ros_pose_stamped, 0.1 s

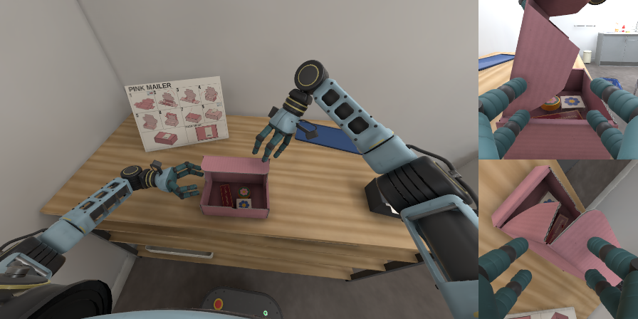R 495 -22 1033, -32 37 -87, -71 51 48, 55, tips 19 -36 131, 19 36 132, -19 36 131, -19 -36 131. L 442 204 915, 10 -100 0, -100 -10 0, 60, tips 19 38 131, 19 -38 131, -19 -38 131, -19 38 131. Base. Head 8 48. Camera 132 12 1395, 66 9 -74, 14 -99 0
right_pose: {position: {x: 0.4947, y: -0.0218, z: 1.0328}, orientation: {x: 0.429, y: -0.867, z: -0.245, w: 0.064}}
right_gripper: {position: 0.0553}
right_thumb: {thumb_x: 0.0187, thumb_y: -0.0360, thumb_z: 0.1312}
right_index: {index_x: 0.0186, index_y: 0.0355, index_z: 0.1316}
right_middle: {middle_x: -0.0186, middle_y: 0.0360, middle_z: 0.1314}
right_ring: {ring_x: -0.0186, ring_y: -0.0362, ring_z: 0.1315}
left_pose: {position: {x: 0.4420, y: 0.2042, z: 0.9153}, orientation: {x: 0.524, y: -0.475, z: 0.523, w: 0.476}}
left_gripper: {position: 0.0595}
left_thumb: {thumb_x: 0.0187, thumb_y: 0.0380, thumb_z: 0.1312}
left_index: {index_x: 0.0186, index_y: -0.0377, index_z: 0.1308}
left_middle: {middle_x: -0.0186, middle_y: -0.0378, middle_z: 0.1312}
left_ring: {ring_x: -0.0186, ring_y: 0.0381, ring_z: 0.1313}
base: {forward: 0.0000, left: 0.0000, turn_left: 0.000}
head: {pan: 0.139, tilt: 0.837}

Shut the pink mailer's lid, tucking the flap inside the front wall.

right_pose: {position: {x: 0.4840, y: 0.0237, z: 1.0472}, orientation: {x: 0.606, y: -0.788, z: -0.105, w: 0.021}}
right_gripper: {position: 0.0552}
right_thumb: {thumb_x: 0.0187, thumb_y: -0.0357, thumb_z: 0.1312}
right_index: {index_x: 0.0186, index_y: 0.0358, index_z: 0.1316}
right_middle: {middle_x: -0.0186, middle_y: 0.0364, middle_z: 0.1314}
right_ring: {ring_x: -0.0186, ring_y: -0.0365, ring_z: 0.1315}
left_pose: {position: {x: 0.4420, y: 0.2043, z: 0.9154}, orientation: {x: 0.524, y: -0.475, z: 0.523, w: 0.476}}
left_gripper: {position: 0.0599}
left_thumb: {thumb_x: 0.0187, thumb_y: 0.0383, thumb_z: 0.1312}
left_index: {index_x: 0.0186, index_y: -0.0381, index_z: 0.1308}
left_middle: {middle_x: -0.0186, middle_y: -0.0384, middle_z: 0.1312}
left_ring: {ring_x: -0.0186, ring_y: 0.0385, ring_z: 0.1314}
base: {forward: 0.0001, left: 0.0000, turn_left: 0.000}
